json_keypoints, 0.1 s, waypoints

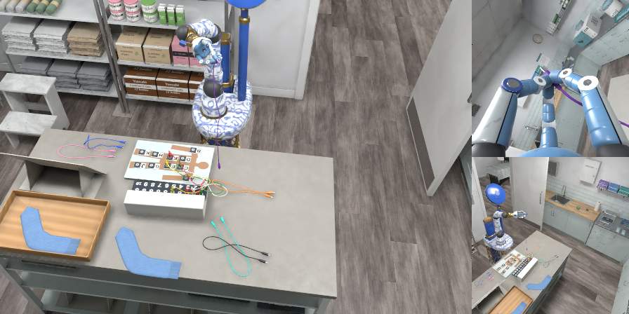R 507 89 771, 77 63 9, 6 7 -100, 0, tips 0 -5 143, 10 1 144, -9 1 145. Base. Camera 1857 306 1796, -64 -6 -76, -11 99 1
{"arm": {"points": [415.1, 13.1, 760.1, 506.9, 88.2, 781.1, 508.1, 89.6, 760.8], "thumb": [0.0, -5.0, 142.6], "index": [10.1, 1.2, 144.3], "middle": [-9.4, 1.4, 144.5]}, "base": [0.0, 0.0, 0.000]}

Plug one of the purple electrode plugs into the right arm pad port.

{"arm": {"points": [415.1, 13.1, 760.2, 506.3, 87.6, 790.1, 508.6, 90.3, 751.9], "thumb": [0.0, 10.5, 131.9], "index": [-16.0, -9.3, 124.4], "middle": [17.7, -10.6, 122.6]}, "base": [0.2, 0.0, 0.000]}
